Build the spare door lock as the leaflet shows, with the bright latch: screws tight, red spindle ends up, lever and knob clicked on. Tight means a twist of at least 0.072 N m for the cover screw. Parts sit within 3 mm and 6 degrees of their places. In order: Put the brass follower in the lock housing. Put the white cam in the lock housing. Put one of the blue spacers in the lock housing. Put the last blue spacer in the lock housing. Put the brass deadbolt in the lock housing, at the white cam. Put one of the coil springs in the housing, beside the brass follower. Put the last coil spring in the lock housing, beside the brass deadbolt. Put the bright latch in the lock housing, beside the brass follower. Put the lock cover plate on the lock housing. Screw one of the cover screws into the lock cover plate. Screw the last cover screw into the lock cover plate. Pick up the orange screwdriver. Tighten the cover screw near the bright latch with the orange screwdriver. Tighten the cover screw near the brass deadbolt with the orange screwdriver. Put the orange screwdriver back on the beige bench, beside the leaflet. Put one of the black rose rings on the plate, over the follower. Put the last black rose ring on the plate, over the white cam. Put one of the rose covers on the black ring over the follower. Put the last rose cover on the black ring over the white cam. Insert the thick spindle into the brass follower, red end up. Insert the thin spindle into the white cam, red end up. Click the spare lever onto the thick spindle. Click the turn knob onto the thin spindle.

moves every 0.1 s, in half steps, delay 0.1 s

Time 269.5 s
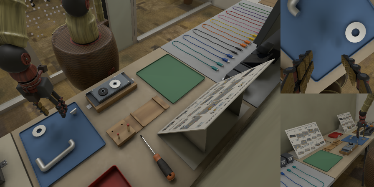C550 R404644344501600500400501496063e411507423

R415522441497494503500
R442528460
R466530477
R487520493
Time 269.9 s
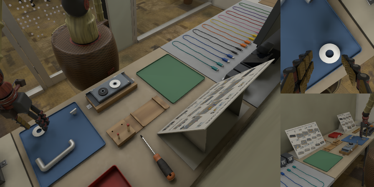C550 R390651334501600500400501493063e405514413

R496506502499498501500
hold
hold
R499508501
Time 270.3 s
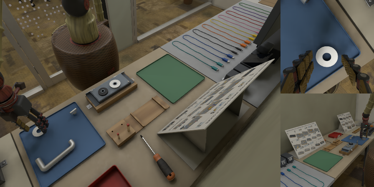C550 R390652334500600500400500493063e404515413

R501518501
R502522504
R500516503
R500508503
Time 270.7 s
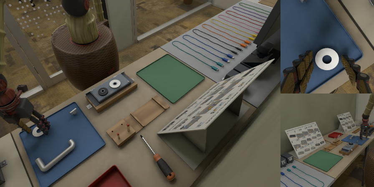C550 R390656334500600500400500493063e404517411

hold
hold
R500496503500500500478
hold
hold
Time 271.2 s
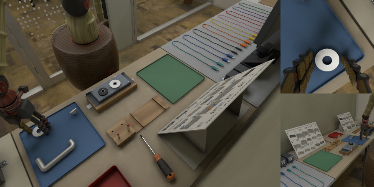C550 R390657334500600500400500493062e404517411

hold
hold
hold
hold
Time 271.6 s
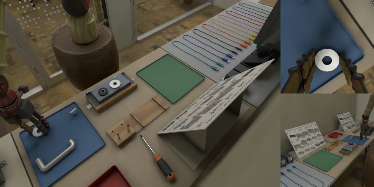C550 R390657334500600500400500493052e404517411

hold
hold
hold
hold
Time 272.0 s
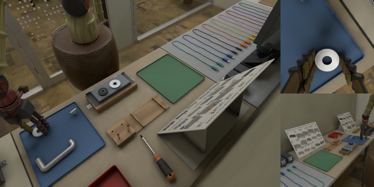C550 R390657334500600500400500493051e404517411

hold
R499496504
hold
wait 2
R502472504
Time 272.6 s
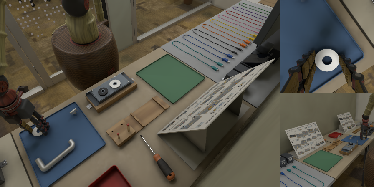C550 R390657334500600500400500493051e404517411

R509448508
R540440531499502501500e523468543
R573452556500506500500e536464555
R595464568500506500500e542466558
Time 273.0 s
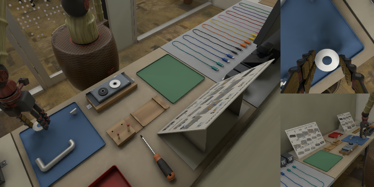C550 R398647340499600499400499495051e409510420

R599472569501506499500e539468552
R599480572503506497500e539474552
R598482571503506497500e536476552
R599480572e535478554
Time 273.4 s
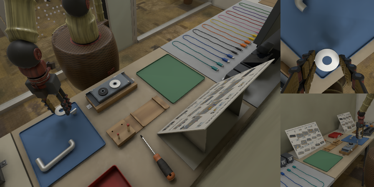C550 R419642354499600499400499499051e417503433

R601480573501504499500e529480554
R599480572501506499500e526482554
R597480572503506497500
R591486567503506497500
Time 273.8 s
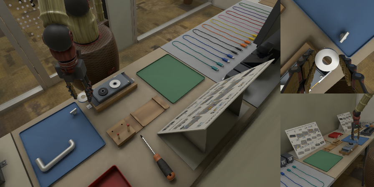C550 R440639369499600499400499503051e423499446

R582494559
R559506543501502496500
R534516525501502496500
R513516512
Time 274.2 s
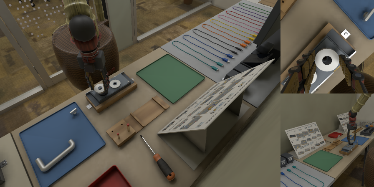C550 R453640379500600499400500505051e426499450

R504510504
R500502500500500500500
R499498501
hold
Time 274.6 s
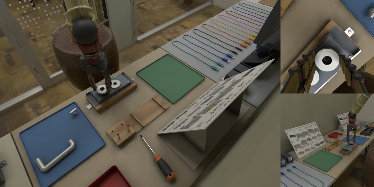C550 R454642379500600500400500506051e426499449

hold
hold
R499506501
R499516501
R499518501
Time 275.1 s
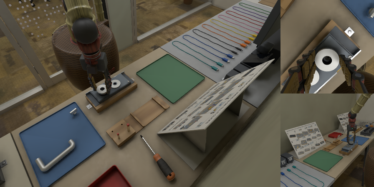C550 R454643379500600500400500506051e427500448

R499512501
R499506501
hold
hold
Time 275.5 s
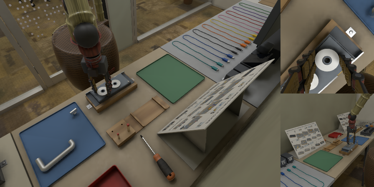C550 R454645379500600500400500506051e427501446

R499498501500500500510
R499498501500500500505
hold
hold
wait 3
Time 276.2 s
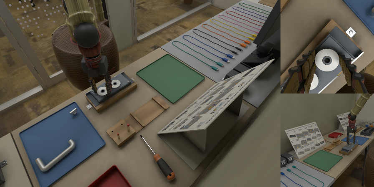C550 R454646379500600500400500506052e427501446

hold
hold
hold
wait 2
R500468500
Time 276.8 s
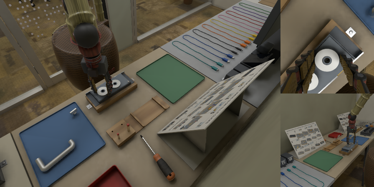C550 R454646379500600500400500506056e427501446

R505442494500496500464
R529438459499480499500
R552454423500460500500
R568470396501450501500
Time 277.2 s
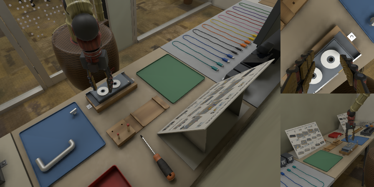C550 R459635371500600499400500491056e429499445

R573482391500448500500
R573484393499448499500
R569482398497448497500
R564486404497452497500
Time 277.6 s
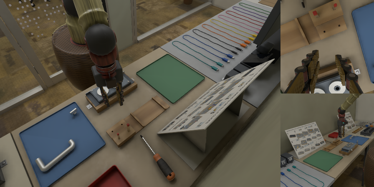C550 R475632348500600501411500454027e438505427

R559498415497458497500
R543512439497468497500
R524522465496482499500
R508514488496492499500
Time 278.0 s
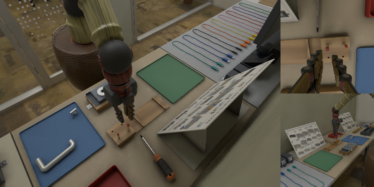C550 R485634334500600500424500434020e445513416

R501502501
R499494504499500499500
hold
R500502500
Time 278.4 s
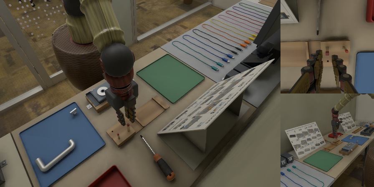C550 R485635334500600500425500434020e445513416

R500512500
R500524503
R500526503500498500500
R500522503
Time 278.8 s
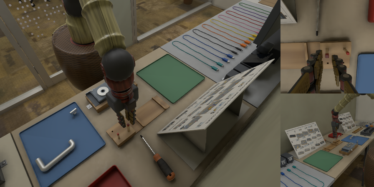C550 R485640333500600500426500433020e446515414

R500512503
R499502504
hold
R499494501500500500480
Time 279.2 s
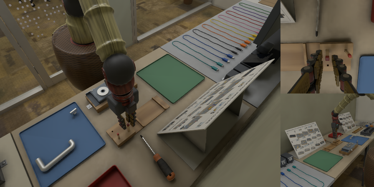C550 R485641333500600500426500433020e446516413

hold
hold
hold
R499496504
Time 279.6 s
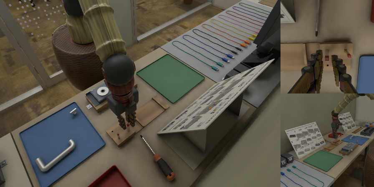C550 R485641333500600500426500433014e446516413

hold
hold
hold
hold
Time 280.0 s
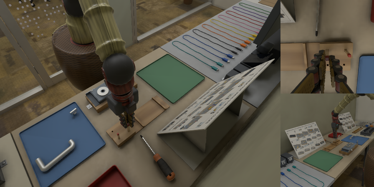C550 R485641333500600500426500433007e446516413

hold
hold
R500498503
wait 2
R500474503
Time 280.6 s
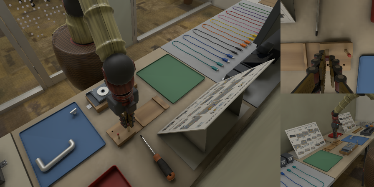C550 R485642333500600500426500433006e446516413

R499448507
R491428527
R481430556
R470448589
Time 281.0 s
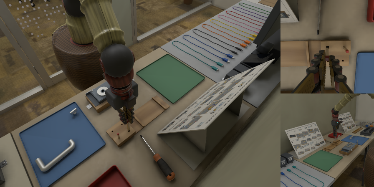C550 R484631337501600500426500433006e442508421

R465468612
R462480622501500501500
R460482624
R460484624
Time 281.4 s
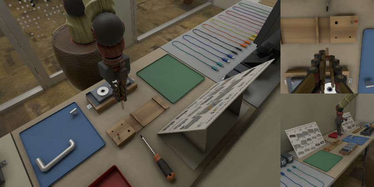C550 R477625359501600498426499433006e434498441

R462486622
R464490613
R468496601
R476510573
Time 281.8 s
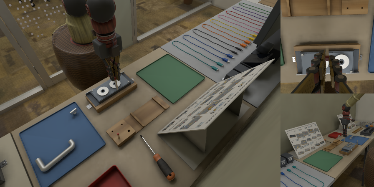C550 R468623386500600498426499433006e425493461

R485520543
R494518519
R497508506501502501500
R496502502
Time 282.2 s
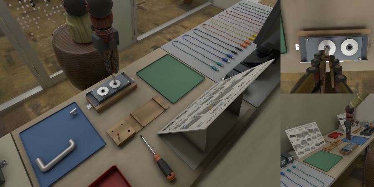C550 R466626392500600500426500433006e424493463

R496498502500500500500
hold
hold
hold
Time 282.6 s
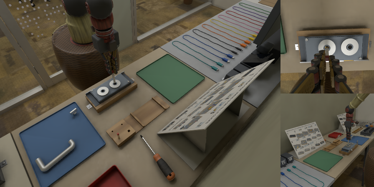C550 R466627392500600500425500433006e424493463

hold
R499498501
hold
R497500500
Re499508504
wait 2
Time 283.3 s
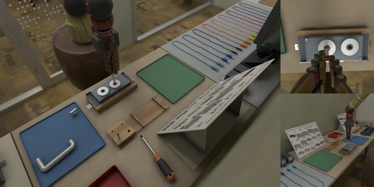C550 R466627392500600500425500433006e424494463

R500502500
R501508499501500501500
R501510499
R500508500
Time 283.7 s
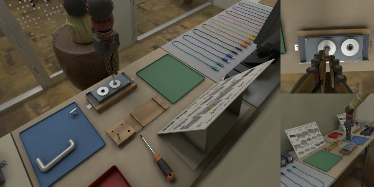C550 R466629392499600501425500433006e425494461

R497504503
R497500503
hold
hold
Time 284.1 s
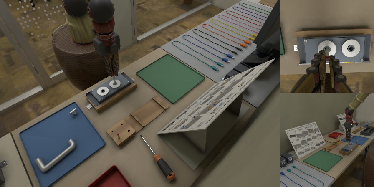C550 R466630392499600500425500433006e425494461

R500506500
R499514501
R499522501
R497526500
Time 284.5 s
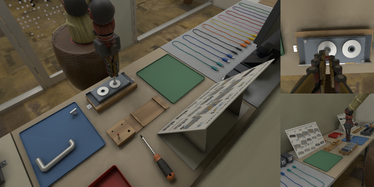C550 R466632392499600501425500433006e426495459

R497530500
R497532503
R497528503
R499518501
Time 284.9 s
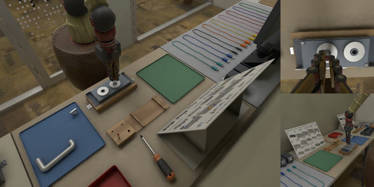C550 R466639392499600501425500433006e428497455

R499508501
hold
hold
R499500501500500500510
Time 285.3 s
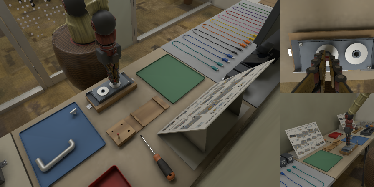C550 R466641392499600500425499433006e429498454

hold
hold
hold
hold
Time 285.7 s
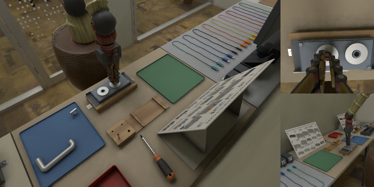C550 R466641392499600500425499433013e429498454

hold
hold
hold
R499470501e491496516
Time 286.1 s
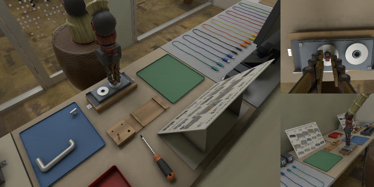C550 R466641392499600500425499433017e429498454

R500444494500500500503e486488525
R504438460e496492499
R509454419
R515478386
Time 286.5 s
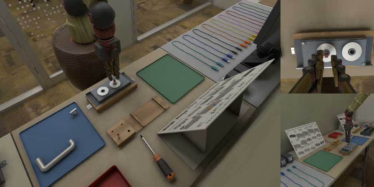C550 R467631387499600500425499433017e428496454

R518496370500500500500
R515502368499500499500
R514502369
R514502372
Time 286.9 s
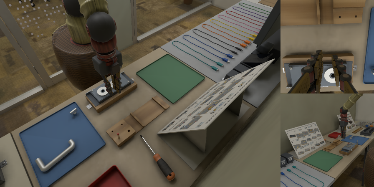C550 R471631359499600501425500433020e435503434

R517504375496502499500
R516510382
R515516395496500499500
R510524427
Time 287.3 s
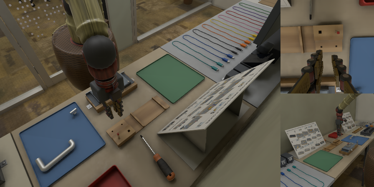C550 R475634330500600501425500434020e440513415

R505528462
R504516487
R501502499
R500496503
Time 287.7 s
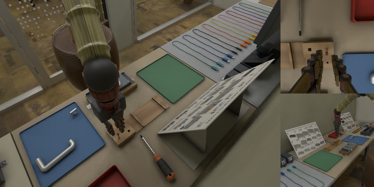C550 R476638325500600500425500434020e442517410

hold
hold
hold
R500496503
